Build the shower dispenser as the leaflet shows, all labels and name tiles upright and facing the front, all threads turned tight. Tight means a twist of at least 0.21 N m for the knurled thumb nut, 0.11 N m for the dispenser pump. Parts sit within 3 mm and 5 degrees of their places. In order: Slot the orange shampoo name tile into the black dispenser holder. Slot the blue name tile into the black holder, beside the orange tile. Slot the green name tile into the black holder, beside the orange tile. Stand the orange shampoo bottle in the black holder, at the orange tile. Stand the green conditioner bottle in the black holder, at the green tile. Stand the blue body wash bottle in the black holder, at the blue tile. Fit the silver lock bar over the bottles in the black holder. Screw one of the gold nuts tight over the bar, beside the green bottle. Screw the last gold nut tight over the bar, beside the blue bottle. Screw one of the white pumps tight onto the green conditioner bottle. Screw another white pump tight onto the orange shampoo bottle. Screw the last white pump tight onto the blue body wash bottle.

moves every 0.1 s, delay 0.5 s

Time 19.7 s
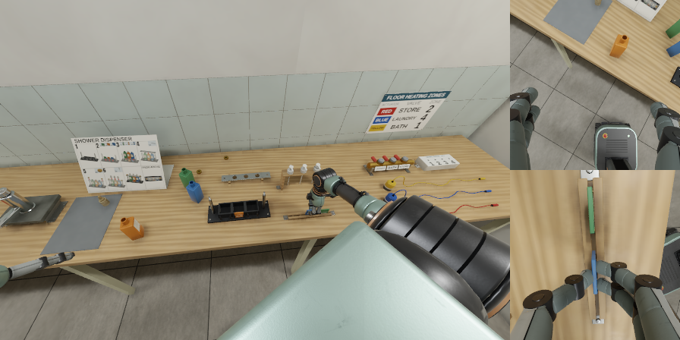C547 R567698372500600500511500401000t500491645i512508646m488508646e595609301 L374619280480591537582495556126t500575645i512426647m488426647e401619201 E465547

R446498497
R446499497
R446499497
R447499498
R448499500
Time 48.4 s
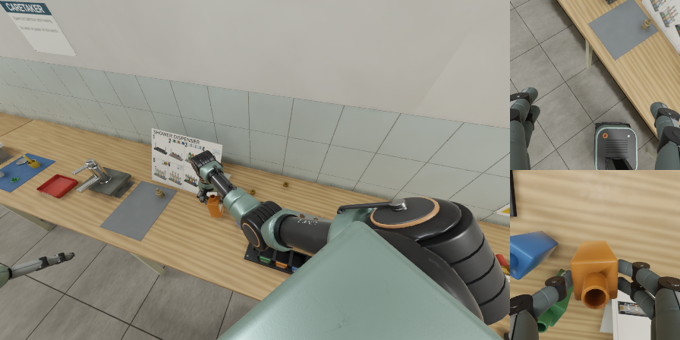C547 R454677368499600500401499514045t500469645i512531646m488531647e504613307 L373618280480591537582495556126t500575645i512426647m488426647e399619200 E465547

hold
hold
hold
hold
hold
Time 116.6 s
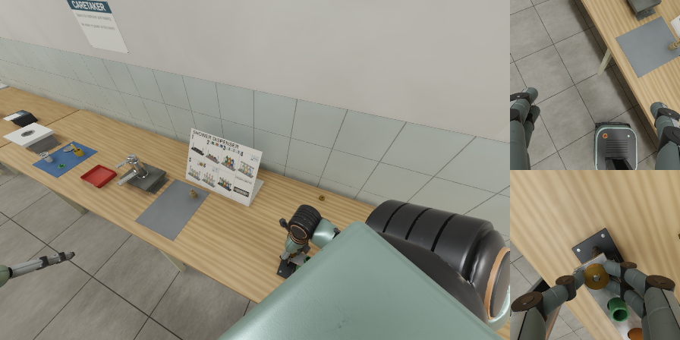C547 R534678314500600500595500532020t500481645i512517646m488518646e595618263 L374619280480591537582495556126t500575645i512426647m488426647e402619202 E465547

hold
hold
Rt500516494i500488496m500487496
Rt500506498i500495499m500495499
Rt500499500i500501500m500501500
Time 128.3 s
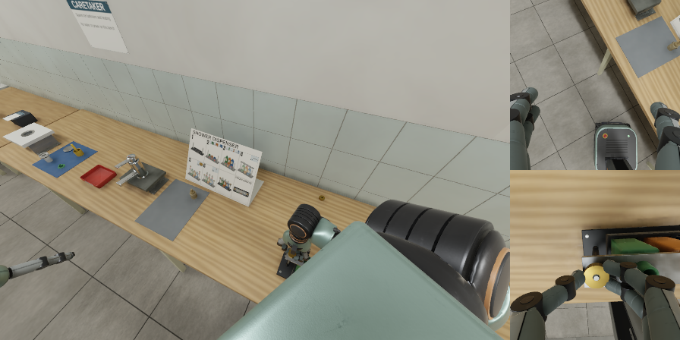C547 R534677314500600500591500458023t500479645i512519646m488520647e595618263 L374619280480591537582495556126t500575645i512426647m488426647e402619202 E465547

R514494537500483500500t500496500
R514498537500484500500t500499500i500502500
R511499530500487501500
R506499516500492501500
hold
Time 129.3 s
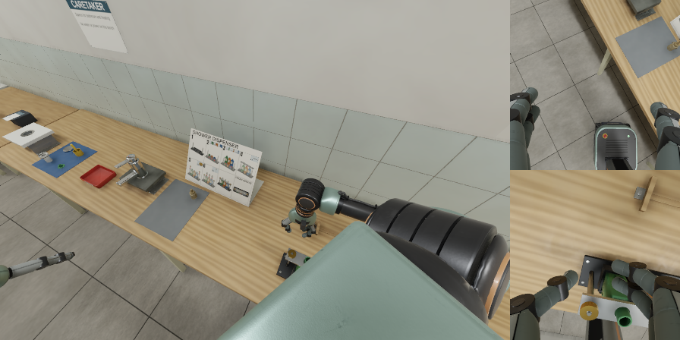C547 R540672332500600500599500486039t500471645i512527646m488528647e607602291 L374619280480591537582495556126t500575645i512426647m488426647e401619201 E465547

R501508499e499510499 L500507499e500508501
R500515498e499518499 L501515498e500517501
R500521498e498525497 L501522498e501522500
R500524499e496527495 L500525499e502522498
R501523500e497525496 L500523499e502521499
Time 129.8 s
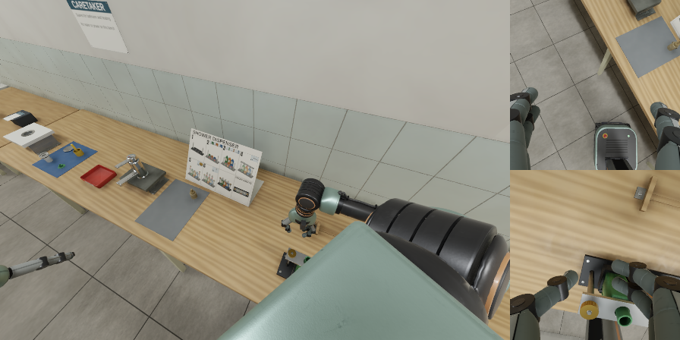C547 R540672332500600500599500486039t500471645i512527646m488528647e607602290 L374619280480591537583495556126t500575645i512426647m488426647e402619202 E465547

R501519499e499520499 L500518499e500519501
R500516499e500518501 L500516499e499518501
R500517499e500519501 L500517499e499519501
R500516499e501518503 L501516499e498519502
R500510499e504511506 L501510499e497515504
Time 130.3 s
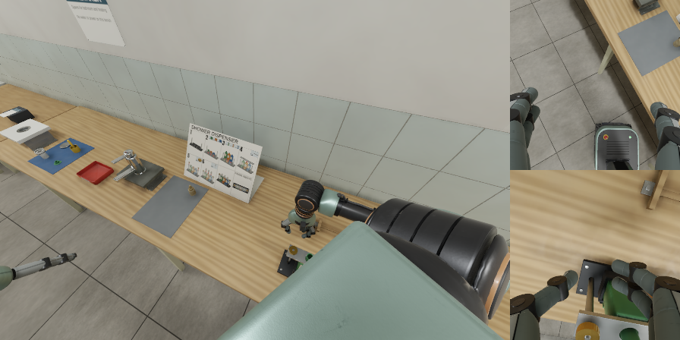C547 R540674332500600500599500486039t500471645i512527646m488528647e606604289 L374621280480591537582495556126t500575645i512426647m488426647e403620201 E465547

hold
hold
R501499499 L500499498
hold
hold
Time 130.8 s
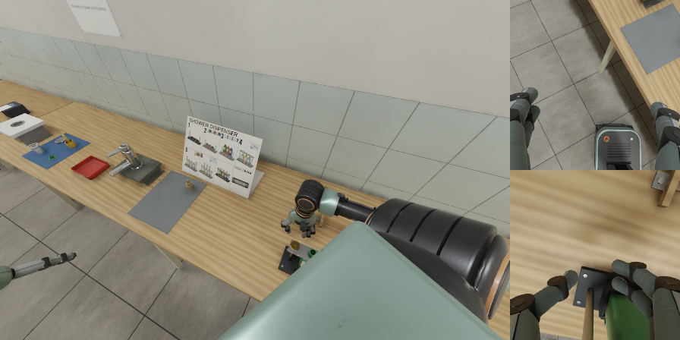C547 R540672332500600500599500486039t500471645i512527646m488528647e607602290 L374619280480591537582495556126t500575645i512426647m488426647e402619202 E465547

R506499516501487500500
R512499534501473500500
R515500544500466500500
R516500547500464500500
R519499546500463500500
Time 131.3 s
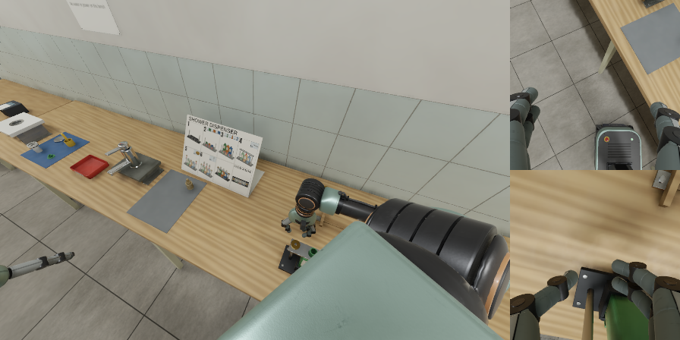C547 R540672332500600500599500488039t500471645i512527646m488528647e607602291 L374619280480591537582495556126t500575645i512426647m488426647e401619202 E465547

R522498545501462499500
R524498542501462500500
R527498541500461500500
R531500538500462500500
R533502535501462500500
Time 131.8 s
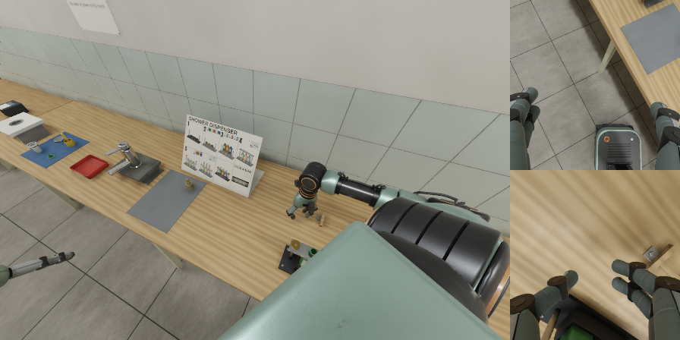C547 R548672354500600500589500545039t500472645i512527646m488528647e606597302 L374619280480591537582495556126t500575645i512426647m488426647e401619201 E465547

R536504533501462499500
R538505530501462499500
R538507526501464500500
R539508524501464500500
R536508522501466499500
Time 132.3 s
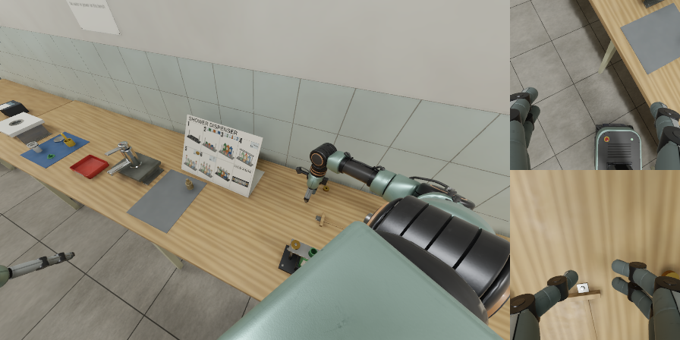C547 R565672379500600500532500595039t500472645i512527646m488528647e603595310 L374619280480591537582495556126t500575645i512426647m488426647e401619201 E465547

R532507520501470499500
R520505511500481499500
R508501503
hold
hold
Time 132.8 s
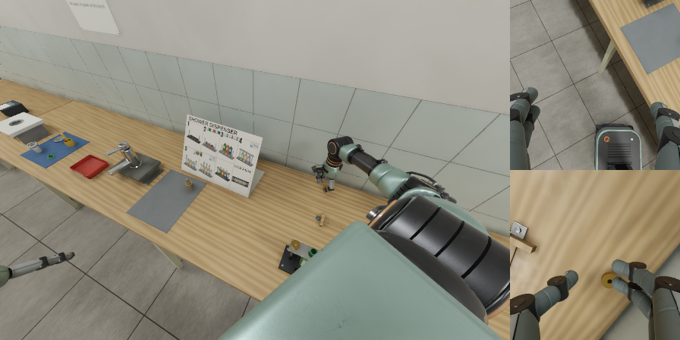C547 R586677393500600500468500595039t500472645i512527646m488528647e596597315 L374619280480591537582495556126t500575645i512426647m488426647e401619201 E465547

hold
hold
hold
R499498499
hold
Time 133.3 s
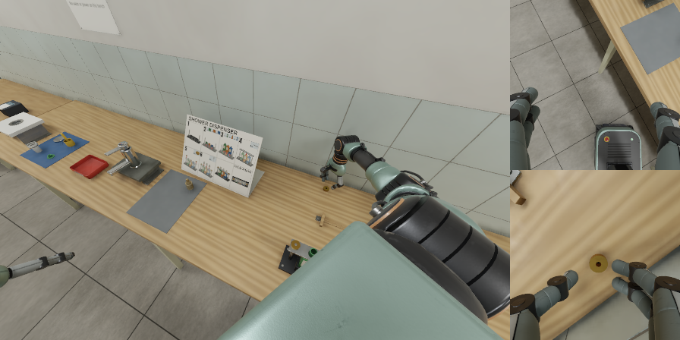C547 R589678395500600500458500591039t500472645i512527646m488528647e593598318 L374619280480591537582495556126t500575645i512426647m488426647e401619201 E465547

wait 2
R502511502
R503524504
R501529502500499501500
R500526500
R500515499
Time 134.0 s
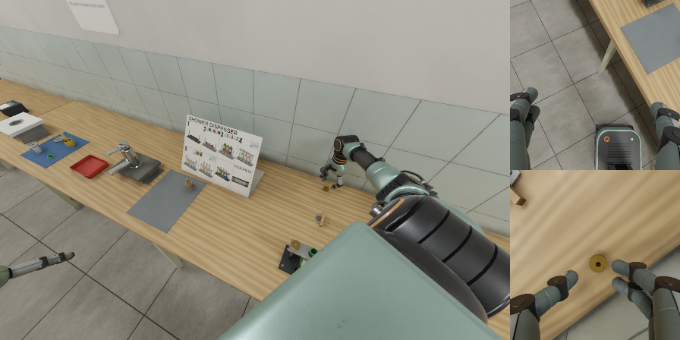C547 R589678395500600500458500591039t500472645i512527646m488528647e593598318 L374619280480591537582495556126t500575645i512426647m488426647e401619201 E465547

R500503499501500499500
hold
hold
Rt500504500i500496500m500496500
R500499499500501500500m500495500
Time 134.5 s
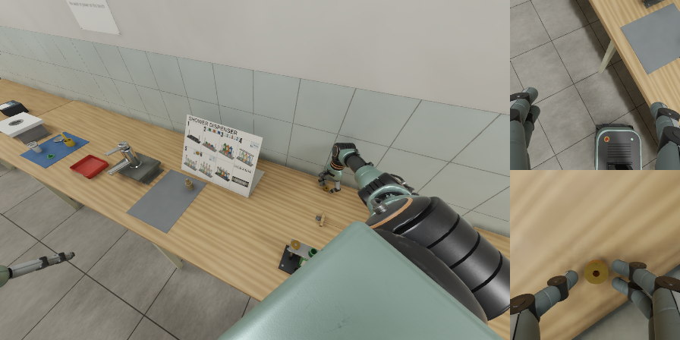C547 R590690396499600500457500590039t500472645i512527646m488528647e582603322 L374619280480591537582495556126t500575645i512426647m488426647e402619201 E465547

Rt500505500i500496500m500495500
R500499498500500500500t500504500i500496500m500495500
Rt500504500i500496500m500495500
Rt500504500i500496500m500495500
Rt500504500i500496500m500495500
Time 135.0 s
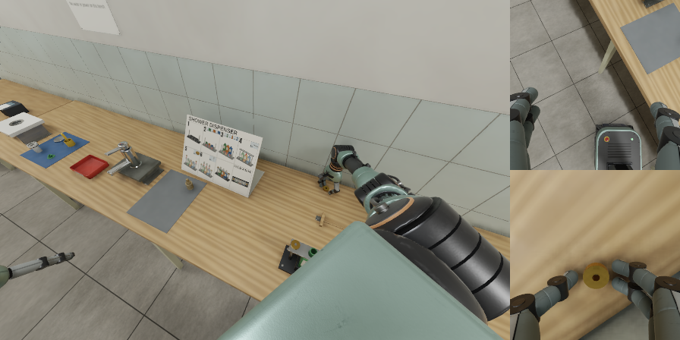C547 R590691397500600500457500590034t500474645i512525646m488525647e582603322 L374619280480591537582495556126t500575645i512426647m488426647e401619201 E465547

R500498499t500499500i500496500m500499500
R500497499t500501500i500499500m500498500
R498494499500498500500t500509497i500495498m500493497
R490484500500490500500t500518493i500490496m500487495
R480473500500480500500t500522490i500485494m500483493
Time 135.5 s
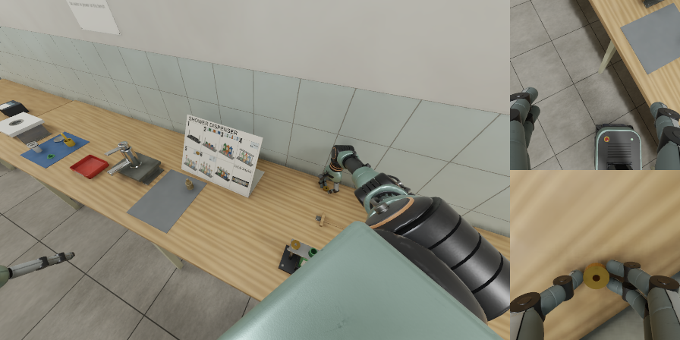C547 R590691397500600500457500590024t500479646i512520646m488520647e582603322 L374619280480591537582495556126t500575645i512426647m488426647e401619201 E465547

R470465501500470500500m500484494
R462463501500463500500t500520492i500485495
R459463502500460500500m500483494
R459463502500460500500
R459463502500460500500
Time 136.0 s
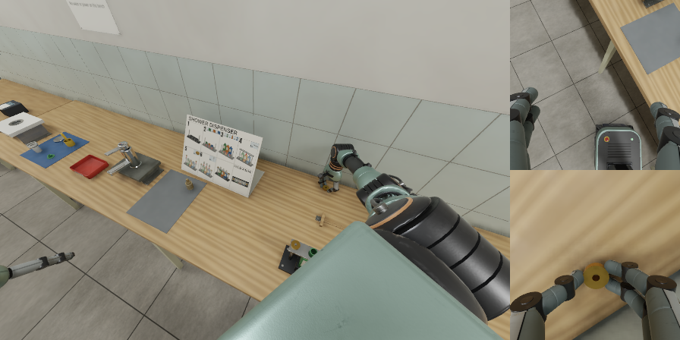C547 R586685397500600500444500583020t500481645i512518646m488518646e585602320 L374619280480591537582495556126t500575645i512426647m488426647e401619201 E465547

R460464502500461500500
R464467502499464500500
R469471501499469500500
R480482500500481501500
hold
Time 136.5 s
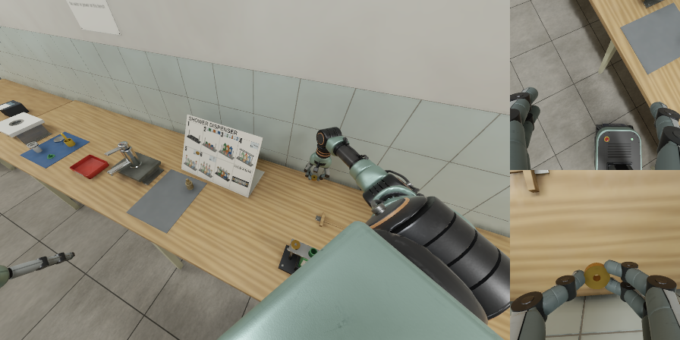C547 R564665398501600501403500523020t500481645i512519646m488518646e585602321 L374619280480591537582495556126t500575645i512426647m488426647e401619201 E465547

hold
hold
R501499499
hold
B498500500
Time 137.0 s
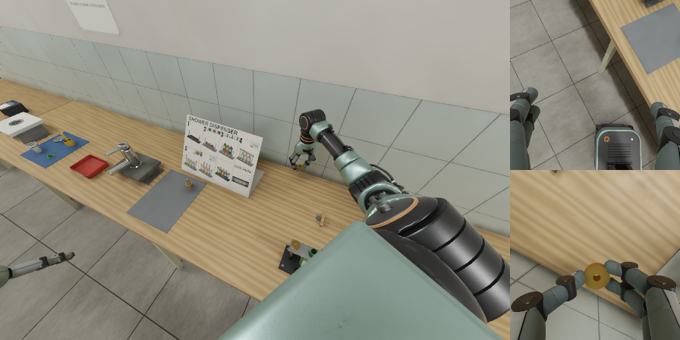C547 R551654399500600501402500479020t500481645i512519646m488518646e579603325 L374619280480591537582495556126t500575645i512426647m488426647e402619201 E465547

B492502499
B483503497
B473505495
B464507493
B456508492
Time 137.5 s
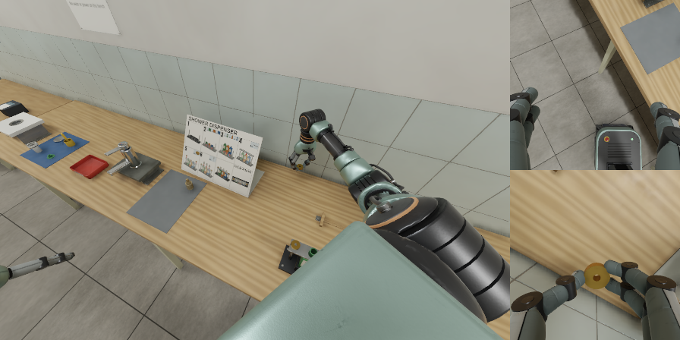C547 R551654400500600500402500480020t500481645i512519646m488518646e579603324 L374619280480591537582495556126t500575645i512426647m488426647e402619201 E465547

B449509491
B444510490
B439512489
B437512488
B433513488
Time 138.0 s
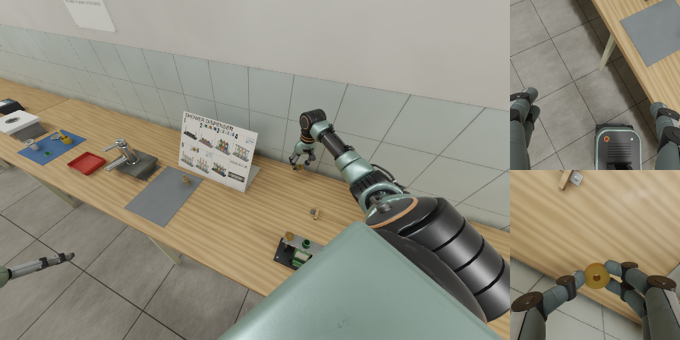C547 R552654399500600500402500480020t500481645i512519646m488518646e581603320 L375619279480591537583495556126t500575645i512426647m488426647e403619197 E465547

B433513488
B432513488
B435512488
B438511488
B441511489
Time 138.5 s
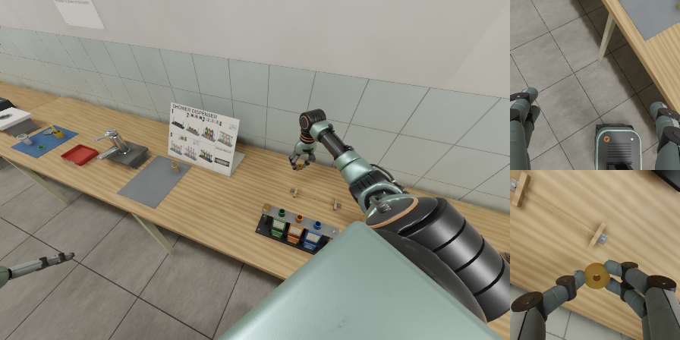C547 R551654399500600500402500480020t500481645i512519646m488518646e581603320 L374619280480591537582495556126t500575645i512426647m488426647e403619198 E465547

B447510491
B453509492
B459507492
B467506494
B476505496
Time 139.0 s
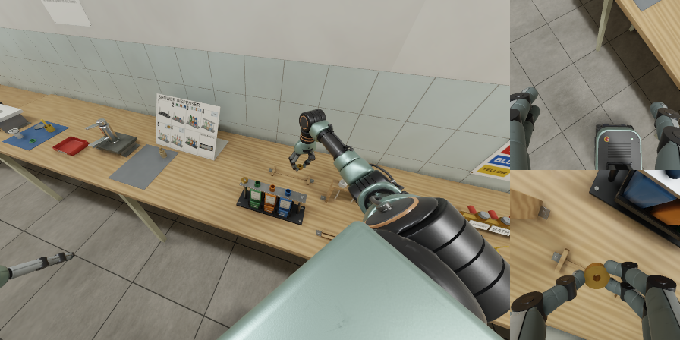C547 R551654400500600501402500480020t500481645i512519646m488518646e580603322 L374619280480591537583495556126t500575645i512426647m488426647e403619199 E465547

B485503497
hold
hold
Rt500519492i500484494
hold
